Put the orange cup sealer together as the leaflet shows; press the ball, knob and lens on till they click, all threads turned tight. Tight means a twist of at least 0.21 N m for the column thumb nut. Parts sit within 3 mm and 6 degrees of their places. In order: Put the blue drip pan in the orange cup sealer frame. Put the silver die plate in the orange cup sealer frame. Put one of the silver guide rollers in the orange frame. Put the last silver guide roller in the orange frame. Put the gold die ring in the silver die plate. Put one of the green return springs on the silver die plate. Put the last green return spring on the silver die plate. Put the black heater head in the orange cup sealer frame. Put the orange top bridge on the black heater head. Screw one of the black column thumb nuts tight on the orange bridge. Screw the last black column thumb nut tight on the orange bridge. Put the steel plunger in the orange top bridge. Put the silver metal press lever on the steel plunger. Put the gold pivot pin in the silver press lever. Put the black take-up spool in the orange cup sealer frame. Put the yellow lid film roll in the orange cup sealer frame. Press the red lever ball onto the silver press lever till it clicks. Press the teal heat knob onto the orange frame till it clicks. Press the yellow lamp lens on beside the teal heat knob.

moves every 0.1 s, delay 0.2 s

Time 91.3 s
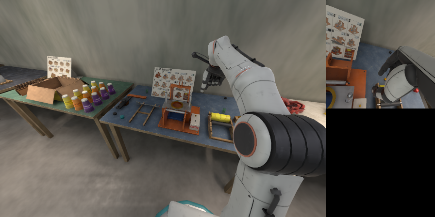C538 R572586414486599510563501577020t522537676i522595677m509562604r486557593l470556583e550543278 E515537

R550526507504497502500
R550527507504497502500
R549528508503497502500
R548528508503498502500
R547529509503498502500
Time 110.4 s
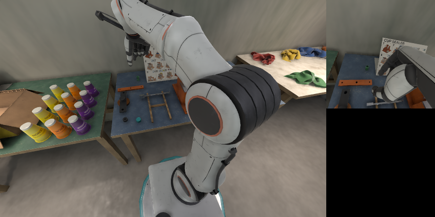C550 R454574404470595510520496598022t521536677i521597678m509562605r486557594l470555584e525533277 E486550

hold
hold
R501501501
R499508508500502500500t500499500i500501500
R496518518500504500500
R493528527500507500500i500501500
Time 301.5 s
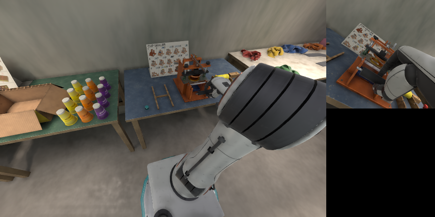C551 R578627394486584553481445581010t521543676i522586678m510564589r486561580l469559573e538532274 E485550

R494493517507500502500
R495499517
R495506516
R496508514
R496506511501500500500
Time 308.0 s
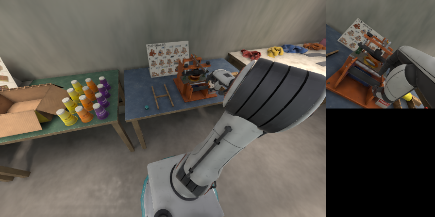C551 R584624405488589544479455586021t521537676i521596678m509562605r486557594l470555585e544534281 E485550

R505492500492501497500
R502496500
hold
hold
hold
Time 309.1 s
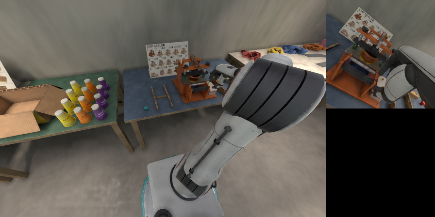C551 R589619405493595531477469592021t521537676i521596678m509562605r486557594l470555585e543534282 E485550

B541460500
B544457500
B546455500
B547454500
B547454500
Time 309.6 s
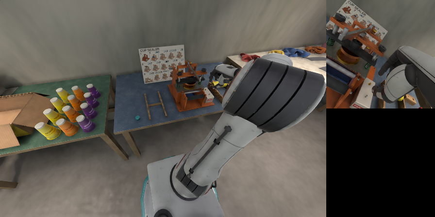C551 R589619405493595530477469592021t521537676i521596678m509562605r486557594l470555585e543534282 E485550

B545456500
B542459500
B538463500
B532468500
B527474500
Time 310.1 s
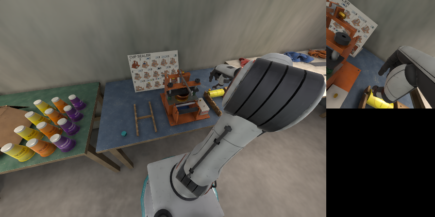C551 R589619405492595530477469592021t521537676i521596678m509562605r486557594l470555585e543534281 E485550

B519481501
B511489501
hold
hold
hold
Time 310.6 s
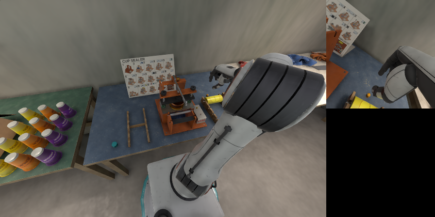C551 R588620404492595530477469592021t521537676i521596678m509562605r486557594l470555585e543534281 E485550

hold
R504504499496500499500t500498501i500501500
R509510499491500498500t500493501i500507500
R514518498487500497500t500488500i500512500
R518523497484500495500t500484500i500516500
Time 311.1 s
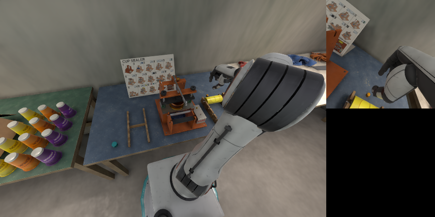C551 R589620404493596528477471593021t521536676i521597678m509562605r486557594l470555585e544534282 E485550

R518523497484500495500
R516522497486500496500
R513519497487500496500
R511516498488500496500
R506515499493500497500
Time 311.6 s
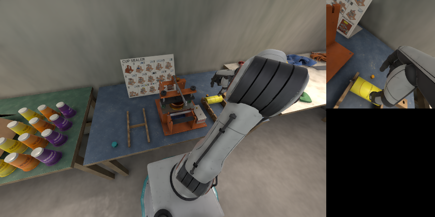C551 R599633401499600499476501597048t521518677i522614678m509562606r486557594l470555585e552539294 E485550

R502517498
R500516497
R499514497
R499507499
R499501499
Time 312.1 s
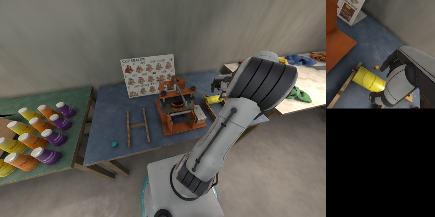C551 R602642400502599489476511597048t521518677i522614678m509562606r486557594l470555585e555541298 E485550

hold
hold
R499505500
R498511500
R497515501
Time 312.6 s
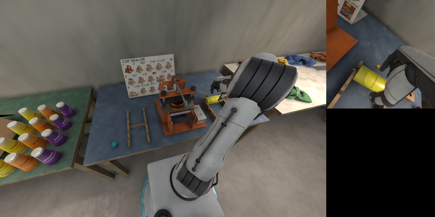C551 R602644400503599490476510597048t521518677i522614678m509562606r486557594l470555585e555541298 E485550

R497515501500500500500
R498513500
R499511499
R499508499
R499506499
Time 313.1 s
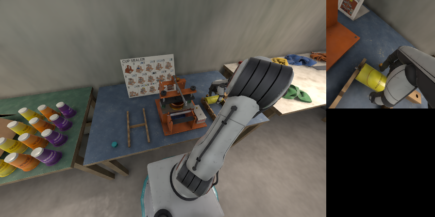C551 R601652401503599489476511597048t521518677i522614678m509562606r486557594l470555585e556542300 E485550

hold
hold
hold
Rt500508500i500495500
hold
Rt500507500i500495500
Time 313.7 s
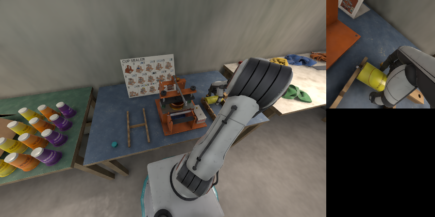C551 R601654401503599490476511597048t521519677i522614678m509562606r486557594l470555585e557543301 E485550

Rt500504500i500495500
Rt500504500i500494500
Rt500504500i500494500
Rt500500499i500494500
Rt500505499i500495499m500500499
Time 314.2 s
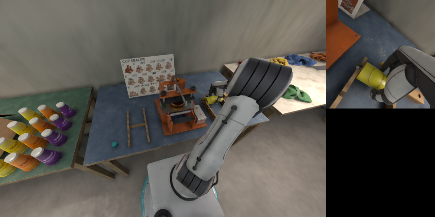C551 R601654401503599490476511597034t521528677i522605678m509562606r486557594l470555585e557543301 E485550

Rt501513498i501488498m500500496r500500497l500501497
Rt502521496i502481496m500499495r500500496l501500496
Rt502523495i502479495m500500495r500500496l501501496
Rt502523495i503478495m500500495r500500496l501501496
R499497499m500500496r500500496l501501496
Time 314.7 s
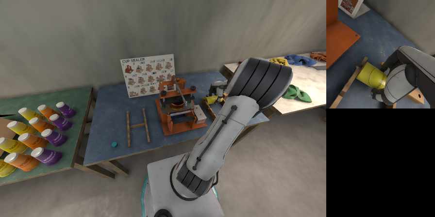C551 R601655400503599490476511597031t521530676i521603678m509561600r486557590l470556581e557543301 E485550

R499494499m500500496r500501496l500501497
R500489499i502478495m500500496r499501496l500501497
R500483499m500500496r499501496l500501497
R499479500m500500496r500501496l500501497
R499476500499500500500
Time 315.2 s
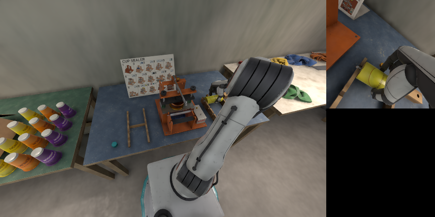C551 R601652400503599490476511597031t521530676i522603678m509562594r486558584l470558576e556542300 E485550

R496478501498500500500m500502498r500502498l500501498
R493481503497500499500
R490481505496500499500
R487479507496500499500m500501499r499502499
R485476507496500499500
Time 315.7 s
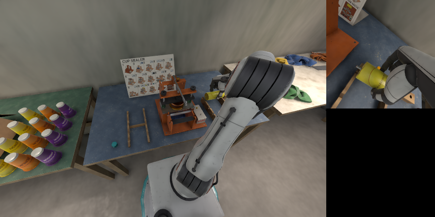C551 R599642401504599486477514596032t521530676i522603678m509563590r486560580l469559573e554541299 E485550

R481473509495500499500
R477469511495500499500
R472466513494500499500
R469462514493500498500
R466461514493499498500
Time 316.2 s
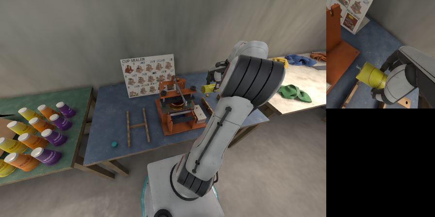C551 R589628406505597478477523595032t521530676i522603678m509564589r486561580l469559572e550540300 E485550

R463461514493499499500
R462464513493500499500
R460467511493500498500
R456467509493500498500
R454471507493500499500
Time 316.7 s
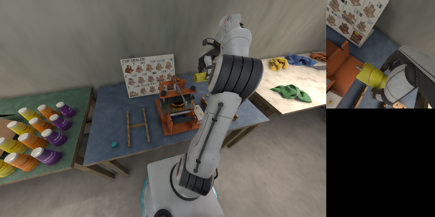C551 R570608413509594466478535591032t521530676i522603678m509564589r486561580l469559572e545542307 E485550

R451476505493500499500
R450482501493500499500
R447487498493500499500
R449492496493499499500
R454497494494499499500
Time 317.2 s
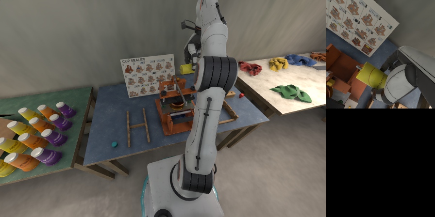C551 R544595415512588455480547586032t521530676i522603678m509564589r486561580l469559572e538547316 E485550

R460500493495500500500
R466501493496500500500
R471502494496500500500
R475502494497500500500
R480503494497500500500
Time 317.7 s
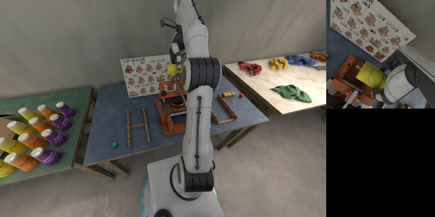C551 R522594412514584447480555581032t521530676i522603678m509564589r486561580l469559572e530550320 E485550

R484505494497500500500
R491510494498500500500t501521496
R497515492
R501516491
R502514493
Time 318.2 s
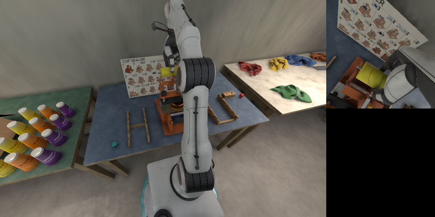C551 R513598409515581443481559578032t521530676i522603678m509564589r486561580l469559572e526550321 E485550

R502510495
hold
hold
hold
R502503498
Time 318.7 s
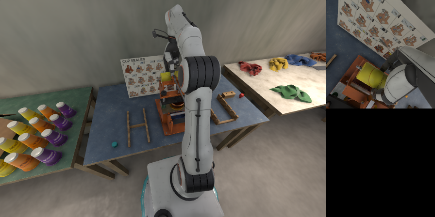C551 R514604406514581443481559578032t521530676i522603678m509564589r486561580l469559572e527547316 E485550

R504509497
R503511498
R501509499
R501509499
R501509499
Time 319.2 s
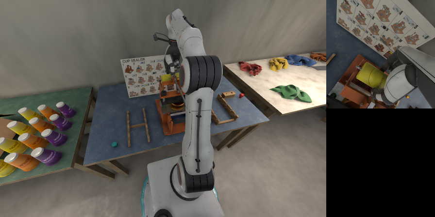C551 R514609406514581443481559578032t521530676i522603678m509564589r486561580l469559572e527546315 E485550

R501505499
hold
hold
hold
hold
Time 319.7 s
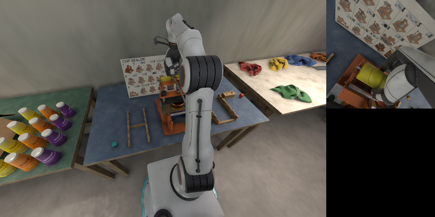C551 R515612406514581443481559578032t521530676i522603678m509564589r486561580l469559572e527546315 E485550

R500499500
R500502500
R500504499
R500504499
R500503499
R500503499500500499500
R500503499
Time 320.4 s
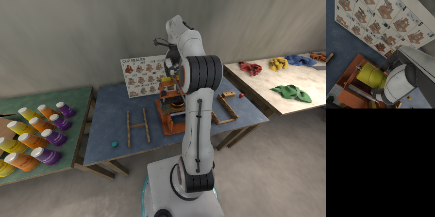C551 R515614406514581443481559579032t521530676i522603678m509564589r486561580l469559572e527546315 E485550

R500503499
R500504499
R500504500
R500504500
R500503499
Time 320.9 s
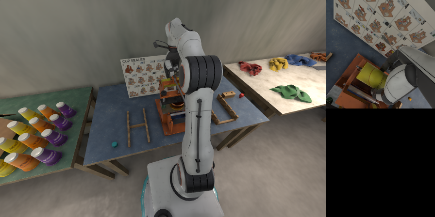C551 R514617406515581443481559578032t521530676i522603678m509564589r486561580l469559572e527546315 E485550

R500503499
R500503499
R501502500
hold
hold
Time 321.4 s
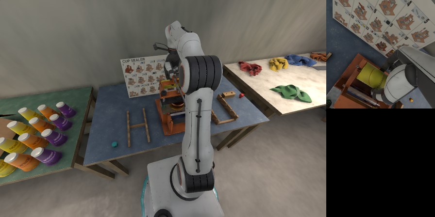C551 R514619406515581443481559578032t521530676i522603678m509564589r486561580l469559572e527546315 E485550

R500500499
hold
R500498500
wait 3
R501499499t501514498i501487498
Rt500502500i500498500
Rt500499500i500501500
Rt500499500i500501500
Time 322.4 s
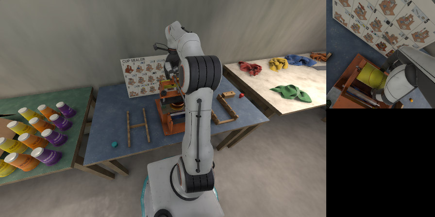C551 R514619406515581443481559578034t521528677i521603678m509564589r486561580l469559572e527546315 E485550

Rt500498500i500501500
Rt500498500i500502500
Rt500493500i500507500m500499505r501498503l500498503
Rt500494500m500498510r501496505l500497504
Rt500496500m500497511r501496506l500497508
Rm500500508r500499508l500500505
R500498500m500500506r499500506l501500503
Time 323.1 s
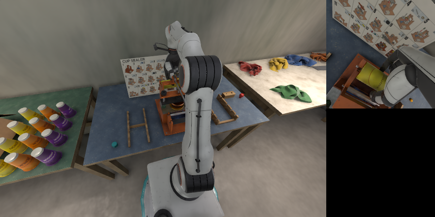C551 R514619406515581443481559578044t521521677i521611678m509562597r487558584l469557576e527546315 E485550

R499494503t500501500r499501505l501500502
R498490507r500500503l501500502
R497485510m500500501r500500503l501500502
R497483511l500500502
R498483511
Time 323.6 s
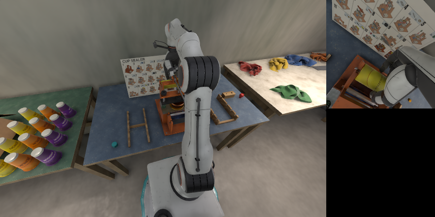C551 R514617409515581443481559579044t521521677i521611678m509562605r486557593l469556582e527547317 E485550

R500485510l500499502
R505489508l501499501
R511493507
R518497507
R523499507
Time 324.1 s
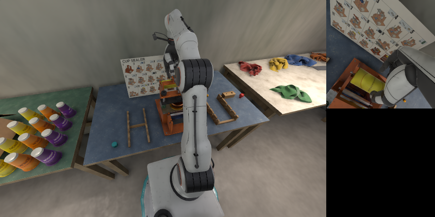C551 R514609414515581443481559579044t521521677i521611678m509562605r486557594l470555585e526552323 E485550

R527500507
R529500507
R528499506
R522500504
R511499502
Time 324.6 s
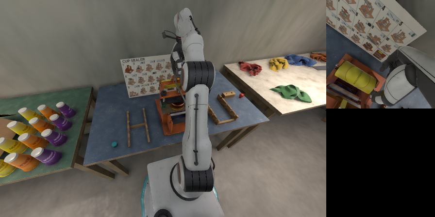C551 R529609419515581443481559578044t521521677i521612678m509562605r486557594l470555584e532557329 E485550

hold
hold
hold
B496496500
B488488500
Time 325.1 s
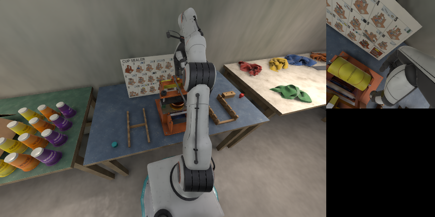C551 R532609420515581443481559578044t521521677i521612678m509562605r486557594l470555584e533558330 E485550

R502499498 B479479501
B470470501
B464464501
B459459501
B457458501
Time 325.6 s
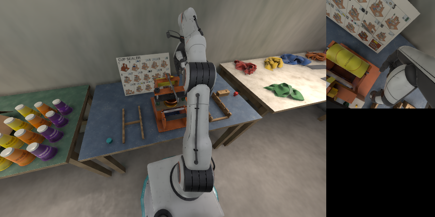C551 R532609419515581443481559578044t521521677i521612678m509562605r486557594l470555584e531558331 E485550

B456456501
B459459501
B464463501
B471471500
B479479500
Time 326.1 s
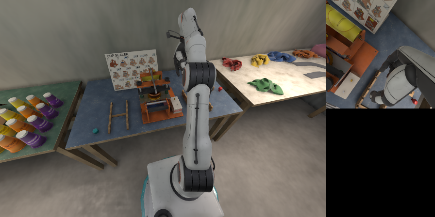C551 R532609420515581443481559579044t521521677i521612678m509562605r486557594l470555584e530558332 E485550

B488488500
hold
hold
hold
hold
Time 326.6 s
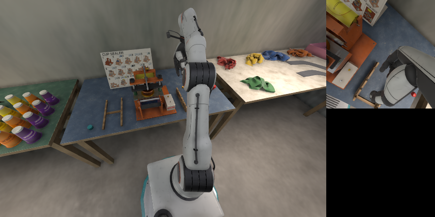C551 R532609420515581443481559579044t521521677i521612678m509562605r486557594l470555584e533558330 E485550

hold
R512504502501500500500t500506500i500495500
R525509505503500499500
R537513507506499499500t500505500i500495500
R544514508509499498500t500505500i500494500
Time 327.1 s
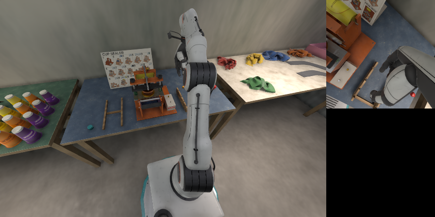C551 R537611421516582444481558579037t521526677i522608678m509562605r486557594l470555584e534558330 E485550

R548516508511499498500t500505499i500494499m500500499r500500499
R548516508513498497500t500501500i500498500m499500500r500499500
R548516508515498496500t500504499i500495499r500500499
R547516508516498496500t501510498i501490498m500500496r500500496l500501497
R547516507517498496500t500499500i499501500m500500501r500501500l500500501
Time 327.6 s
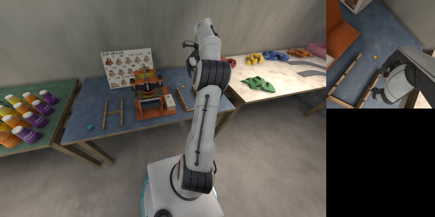C551 R562621427521590461481543588029t521531676i522601678m508562605r486557594l470555584e542552322 E485550

R548517507518497496500t500496501r500500502l500500501
R547516508517497496500i499505501r500500502
R547516509516498496500
R546516509516498496500
R546517508515498496500
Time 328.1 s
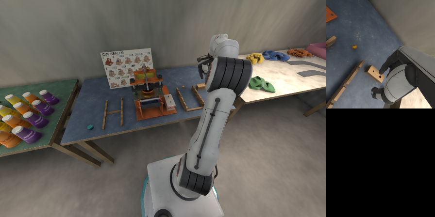C551 R585629433527595486479520596029t521531677i521602678m509561606r486557594l470555585e547547315 E485550

R544516509513498497500
R541515509510499498500
R534516507507499498500
R524518505505499498500
R515518504
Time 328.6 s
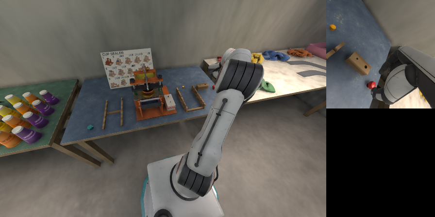C551 R609638440531595507477501597029t521531677i521602678m509561606r486557594l470555585e555549314 E485550

R508516502
R503509500
hold
R500498499
hold
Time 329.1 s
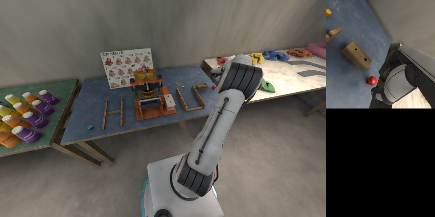C551 R615647441533594510476498597029t521531677i521602678m509561606r486557594l470555585e559553317 E485550

R500500499
R500504501501501500500
R500509502
R501513503
R502514503
R502513503
